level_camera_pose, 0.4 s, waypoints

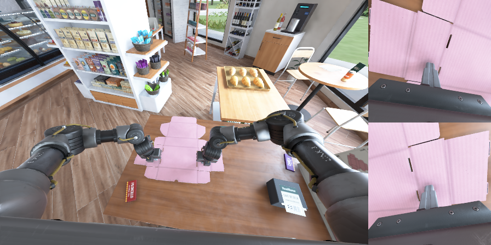R 117 717 338, -8 98 19, 100 9 -4, 0. L -177 717 358, 9 98 18, 100 -8 -4, 0. Base. Camera 734, 0 73 68, 100 0 0
R529679334492598519600509496000 L456679339509598518600492496000 B500500500

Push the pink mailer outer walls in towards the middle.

R530681331492598518600509496000 L456681336509598517600492495000
